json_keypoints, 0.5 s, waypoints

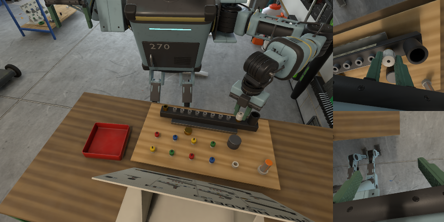R 253 -350 324, 0 0 -100, 0 -100 0, 110. L 455 279 92, 0 0 -100, 62 78 0, 24. Base. Camera 942 42 629, -67 -5 -74, -7 100 -1
{"right": {"points": [252.9, -350.2, 444.1, 252.9, -285.2, 324.1, 252.9, -415.2, 324.0]}, "left": {"points": [454.7, 279.4, 211.7, 468.9, 296.8, 91.8, 441.4, 262.2, 91.7]}, "base": [0.0, 0.0, 0.000]}

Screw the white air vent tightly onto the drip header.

{"right": {"points": [252.8, -350.4, 444.1, 252.9, -285.3, 324.2, 252.8, -415.3, 324.1]}, "left": {"points": [454.7, 279.4, 211.7, 461.2, 287.5, 91.8, 449.1, 271.5, 91.7]}, "base": [0.0, 0.1, 0.000]}
